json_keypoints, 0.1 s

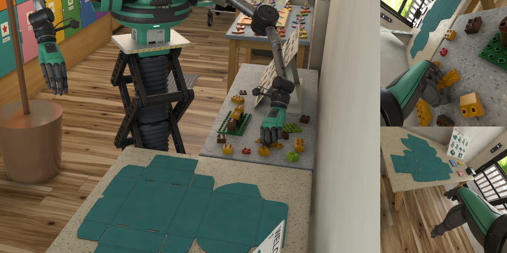R 329 -461 241, 0 0 -100, 100 0 0, 96, tips 15 -12 123, 21 106 124, 4 106 125, -13 107 122, -28 104 102. L 590 203 -3, 15 7 -99, -51 86 -2, 16, tips 17 -25 107, 17 -67 107, 6 -44 69, -10 -41 61, -21 -40 55. Base. Camera 1891 -763 843, -81 40 -44, 44 90 2
{"right": {"points": [328.7, -460.8, 360.7, 270.7, -460.7, 240.7, 386.7, -460.8, 240.7], "thumb": [14.9, -12.0, 123.1], "index": [21.1, 105.6, 124.2], "middle": [3.9, 106.3, 125.3], "ring": [-12.6, 106.7, 121.6], "little": [-28.2, 104.4, 102.2]}, "left": {"points": [571.7, 194.7, 115.3, 580.6, 218.3, -3.4, 598.8, 187.6, -2.8], "thumb": [16.9, -24.6, 106.8], "index": [17.3, -66.8, 107.3], "middle": [6.0, -43.6, 68.6], "ring": [-10.1, -40.7, 61.0], "little": [-21.0, -40.2, 55.3]}, "base": [0.0, 0.0, 0.000]}

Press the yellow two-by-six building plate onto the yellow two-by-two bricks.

{"right": {"points": [329.0, -460.8, 360.6, 271.1, -460.7, 240.6, 387.1, -460.7, 240.6]}, "left": {"points": [568.7, 194.6, 138.9, 581.6, 211.6, 20.4, 592.2, 193.8, 20.8], "thumb": [16.9, -31.6, 103.8], "index": [18.3, -57.8, 104.3], "middle": [6.0, -43.7, 65.6], "ring": [-10.1, -40.7, 58.8], "little": [-21.0, -40.2, 53.3]}}
